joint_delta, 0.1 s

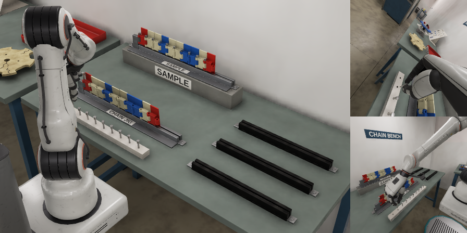R joints -41 7 123 42 30 -93, 396 410 95, 11 -2 -99, 11 99 0, 0, tips 21 52 177, 23 79 179, 9 62 94, -14 58 83, -30 58 75. Torso joints 516. Base. Camera -471 -874 1097, 60 53 -60, 65 -76 -2

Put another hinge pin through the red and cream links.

R512507458446527532501t500509498i501491497m500500496r500501497l500501498 B500500500
